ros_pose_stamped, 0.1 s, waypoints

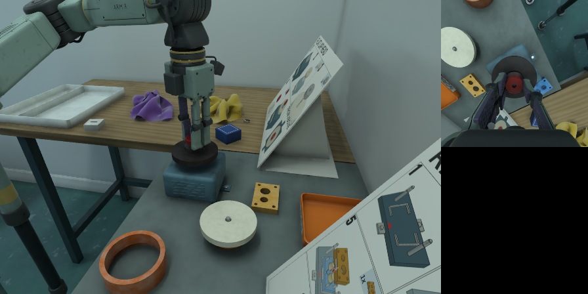R 553 232 930, 0 0 -100, -84 55 0, 31. Base. Camera 709 -243 1185, -18 85 -50, 98 20 -1
pose: {position: {x: 0.5533, y: 0.2323, z: 0.9303}, orientation: {x: 0.477, y: -0.879, z: 0.001, w: 0.001}}
gripper: {position: 0.0315}
base: {forward: 0.0000, left: 0.0000, turn_left: 0.000}

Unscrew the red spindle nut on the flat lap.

pose: {position: {x: 0.5536, y: 0.2327, z: 0.9301}, orientation: {x: 0.672, y: -0.740, z: 0.001, w: 0.000}}
gripper: {position: 0.0226}
base: {forward: -0.0003, left: 0.0003, turn_left: 0.000}
